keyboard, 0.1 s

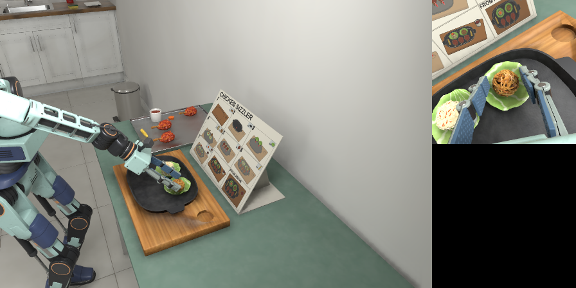R -150 740 946, 73 68 7, 9 0 -100, 58. Base. Camera 807, 0 53 85, 100 1 0

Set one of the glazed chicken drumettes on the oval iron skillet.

> a5 r9 w2
